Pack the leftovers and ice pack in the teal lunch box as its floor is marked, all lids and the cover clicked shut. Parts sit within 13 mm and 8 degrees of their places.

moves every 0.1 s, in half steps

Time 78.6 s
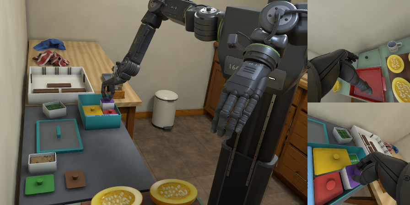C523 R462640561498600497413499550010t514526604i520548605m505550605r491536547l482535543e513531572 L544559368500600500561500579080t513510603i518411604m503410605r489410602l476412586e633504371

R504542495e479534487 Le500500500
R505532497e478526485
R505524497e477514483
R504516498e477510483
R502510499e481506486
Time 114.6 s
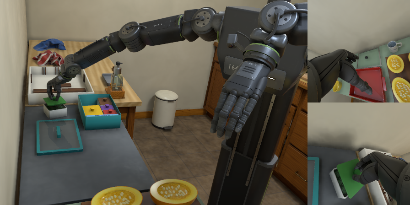C523 R403642553502600500409502542010t513527605i520550605m505549605r492536547l482535543e489559539 L544559368500600500561500579080t513510603i518411604m503410605r489410602l476412586e633504371

hold
hold
hold
hold
hold
R506506499500498500500t500513496
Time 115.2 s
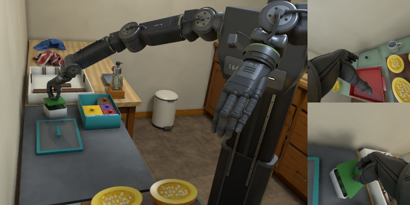C523 R403642553503600500409502542010t513527605i520550605m505549605r492536547l482535543e489559538 L544559368500600500561500579080t513510603i518411604m503410605r489410602l476412586e633504371

R508516498501498502500
R507524496
R505528497501498502500
R504524498
R504522498
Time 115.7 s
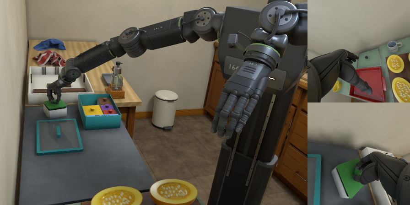C523 R404647552502600500409502541010t512527605i520550605m505549605r492536547l482535543e489565534 L544559368500600500561500579080t513510603i518411604m503410605r489410602l476412586e633504371

R504516500e500540445
R509512500e499538444
R509506500500500500500e498524455
Re501516472
hold
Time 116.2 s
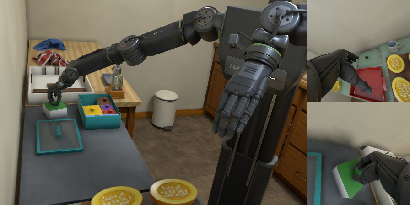C523 R404648552502600500409501541010t512527605i520550605m504549605r492536547l482535543e489570526 L545559368500600500561500579080t513510603i518411604m503410605r489410602l476412586e633503371

hold
hold
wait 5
R508512498
R510514497
hold
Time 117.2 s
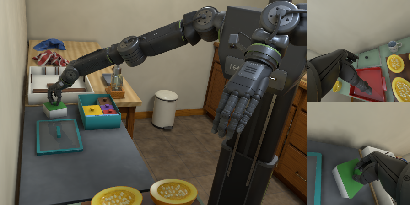C523 R404648552501600500409501541010t512527604i520550605m505549605r492536547l482535543e489571525 L545559368500600500561500579080t513510603i518411604m503410605r489410602l476412586e633503371

R508516498
hold
hold
hold
hold
Re502512483
